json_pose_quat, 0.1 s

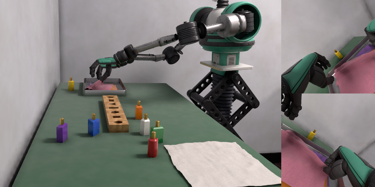R 679 -201 41, 38 -2 -93, 92 -12 38, 0, tips 15 33 124, 21 48 125, 3 47 125, -13 47 122, -28 49 109. L 704 -7 96, 39 -4 -92, -90 22 -38, 31, tips 15 -24 125, 21 -69 126, 4 -70 126, -13 -69 122, -27 -72 109. Base. Camera 777 1437 370, -21 -95 -24, -98 20 5
{"right": {"position": [0.679, -0.201, 0.041], "rotation": [0.134, 0.736, 0.649, 0.138], "gripper": 0.000, "thumb": [0.015, 0.033, 0.124], "index": [0.021, 0.048, 0.125], "middle": [0.003, 0.047, 0.125], "ring": [-0.013, 0.047, 0.122], "little": [-0.028, 0.049, 0.109]}, "left": {"position": [0.704, -0.007, 0.096], "rotation": [0.142, -0.609, 0.768, -0.138], "gripper": 0.031, "thumb": [0.015, -0.024, 0.125], "index": [0.021, -0.069, 0.126], "middle": [0.004, -0.070, 0.126], "ring": [-0.013, -0.069, 0.122], "little": [-0.027, -0.072, 0.109]}, "base": [0.000, 0.000, 0.000]}

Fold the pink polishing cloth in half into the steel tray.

{"right": {"position": [0.678, -0.201, 0.042], "thumb": [0.020, 0.070, 0.106], "index": [0.018, 0.026, 0.114], "middle": [0.005, 0.037, 0.119]}, "left": {"position": [0.703, -0.007, 0.097], "thumb": [0.014, -0.024, 0.125], "index": [0.021, -0.070, 0.126], "ring": [-0.013, -0.070, 0.122]}}
